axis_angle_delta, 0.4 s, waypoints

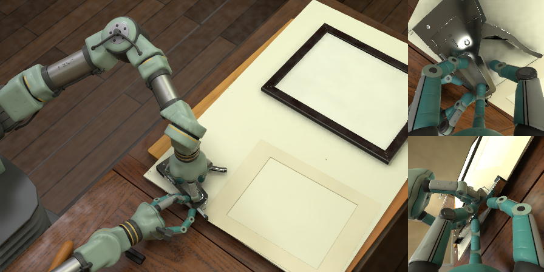R 518 357 48, 20 96 -19, -4 -18 -98, 28, tips 0 -4 145, 26 15 145, -27 15 144. L 497 402 42, 1 0 -100, 20 98 1, 49, tips 0 36 146, 29 -6 145, -32 -6 144. Camera 1055 -199 1394, -38 45 -81, 78 63 -1

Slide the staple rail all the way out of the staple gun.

right position: 2.9 0.2 0.1; rotation: 0.26 -0.19 -0.95 3.4; gripper: 2.8; thumb: 0.0 0.0 -0.1; index: 0.1 0.0 0.1; middle: 0.1 0.0 0.3
left position: -0.4 -0.8 -0.5; rotation: -0.15 0.06 -0.99 1.8; gripper: 7.6; index: 1.1 -3.1 0.2; middle: -0.4 -2.7 0.3
